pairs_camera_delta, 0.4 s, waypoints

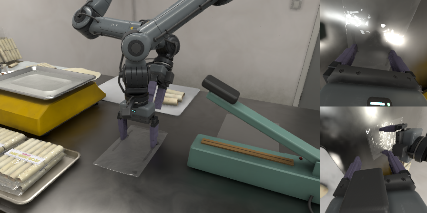R -24 -12 825, -24 96 -13, -32 -20 -93, 80. L -68 99 760, -1 90 43, -92 -18 36, 94. Base. Camera 433, 1 -90 -43

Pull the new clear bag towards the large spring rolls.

R: position x=-4 y=+40 z=+0 rotation rx=+0.1 ry=+0.6 rz=-0.2 grip=-45 | L: position x=+1 y=+1 z=+2 | base forward=+0 left=+0 turn_left=+0.0
